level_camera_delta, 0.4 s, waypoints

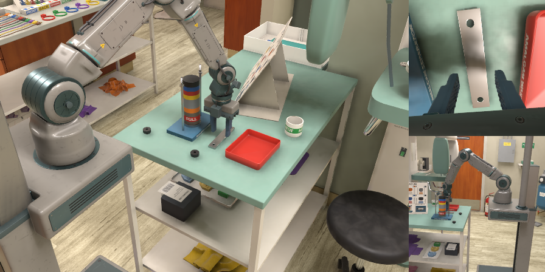R 60 782 1161, 1 100 0, 84 -1 -53, 46. Base. Camera 820, 0 57 82, 100 0 0

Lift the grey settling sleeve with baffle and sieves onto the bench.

R488381479509546492530 B500500500
